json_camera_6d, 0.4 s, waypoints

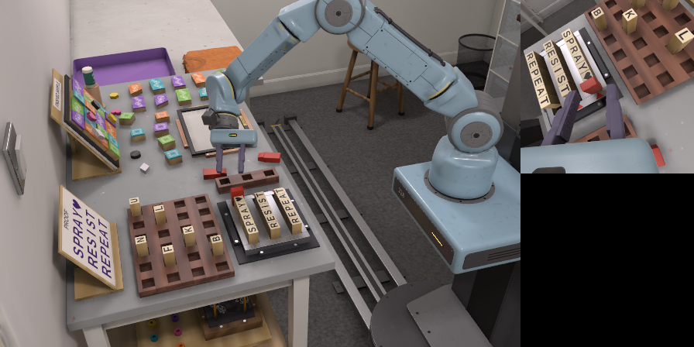R -87 -14 1242, -2 96 -28, -100 0 7, 37. Base. Camera 794, -3 -81 -58
{"arm": {"position": [-0.087, -0.014, 1.242], "rotation": [-0.063, -0.286, -0.956, -0.998, -0.005, 0.067], "gripper": 0.037}, "base": [0.000, 0.000, 0.000]}

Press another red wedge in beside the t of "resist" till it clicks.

{"arm": {"position": [-0.100, -0.027, 1.270], "rotation": [-0.329, 0.000, -0.944, -0.926, -0.195, 0.323], "gripper": 0.037}, "base": [0.000, 0.000, 0.000]}
